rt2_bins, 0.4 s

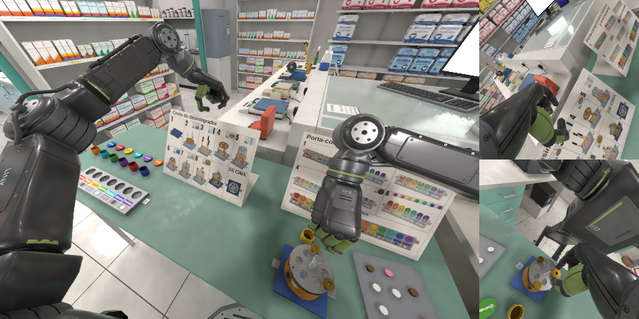R 289 -143 200, 0 0 -100, -99 17 0, 9, tips 15 30 124, 15 63 125, 7 45 63, -10 43 56, -22 42 51. L 604 201 321, 0 -1 -100, -64 77 0, 16, tips 17 -25 107, 17 -69 108, 7 -44 74, -10 -41 66, -21 -39 60. Base. Camera 107 16 553, 74 14 -65, 19 -98 0

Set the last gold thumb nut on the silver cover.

0 109 156 103 127 127 184 255 128 128 128 128 128 128 128 128 128 128 128 128 128 128 128 128 128 128 128 128 128 211 128 128 128 128 128 128 128 128 128 128 128 128 128 128 128 128 128 128
